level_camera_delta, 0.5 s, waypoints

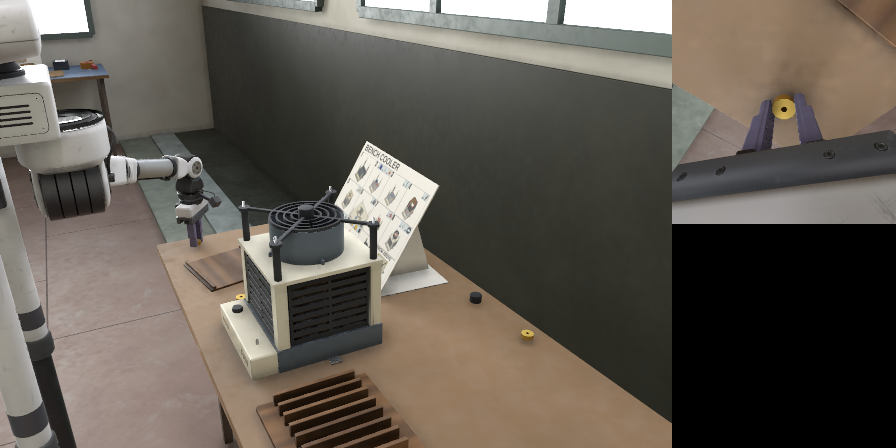R -418 708 1545, 0 100 0, -21 0 -98, 25. Base. Camera 725, -1 40 92, 100 2 0

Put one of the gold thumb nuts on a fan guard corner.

R542429460500466500490 B500500500
